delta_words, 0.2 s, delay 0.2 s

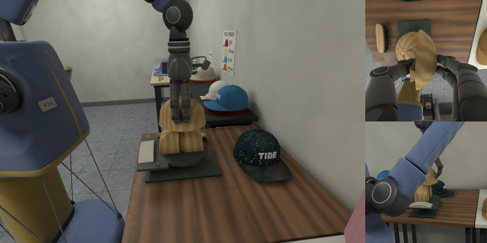R -11 229 554, 0 100 -1, -2 -1 -100, 45, tips 0 -36 176, 15 30 178, -15 33 178. Base. Camera 469, -1 42 91, 100 3 0

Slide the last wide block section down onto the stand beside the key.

R left 1 up 1 away 11 ccw 8 close 15t500517496i500487496m500486497 B500500500
